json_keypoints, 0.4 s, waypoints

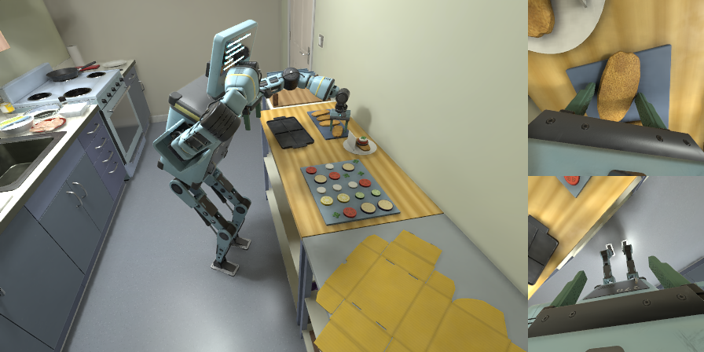R 296 -45 306, 0 0 -100, 0 -100 0, 110. L 610 481 29, -1 -1 -100, -100 -6 1, 72. Base. Camera 725 -986 823, -30 72 -62, 94 35 -6
{"right": {"points": [295.8, -45.1, 426.4, 295.9, 19.9, 306.4, 295.8, -110.1, 306.4]}, "left": {"points": [611.1, 482.1, 149.4, 564.6, 478.2, 29.7, 656.4, 483.9, 29.2]}, "base": [0.0, 0.0, 0.000]}

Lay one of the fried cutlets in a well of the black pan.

{"left": {"points": [611.1, 482.1, 141.4, 564.6, 478.1, 21.7, 656.4, 484.0, 21.2]}, "base": [-0.1, 0.3, 0.000]}
